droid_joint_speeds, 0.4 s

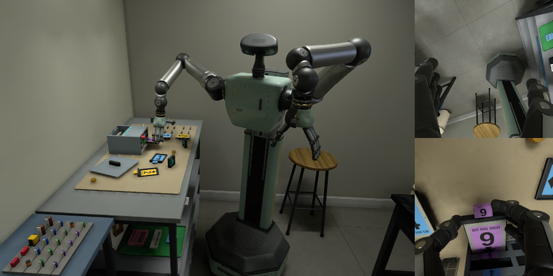R joints 45 121 -68 132 -59 0 78, 242 -532 63, 7 -4 -100, 88 47 4, 65, tips 0 -41 144, 23 19 144, 0 42 147, -23 40 147. L joints -24 142 34 100 -79 45 -139, 494 341 331, 0 0 -100, 0 -100 0, 126, tips 0 76 145, 23 -74 147, 0 -74 147, -23 -74 147. Torso joints 692. Base. Camera 1375 551 718, -77 -50 -39, -55 84 2

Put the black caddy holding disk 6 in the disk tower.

[-0.05, -0.10, 0.05, -0.27, -0.02, 0.08, -0.15, 0.60, 0.000, 0.000, 0.000, 0.000, 0.000, 0.000, 0.000, 0.000, 0.000, 0.000, 0.000, 0.000, 0.00, 0.00, 0.00, 0.00, 0.00, 0.00, 0.00, 0.00, 0.000, 0.000, 0.000, 0.000, 0.000, 0.000, 0.000, 0.000, 0.000, 0.000, 0.000, 0.000, 0.000, 0.000, 0.000, 0.000]
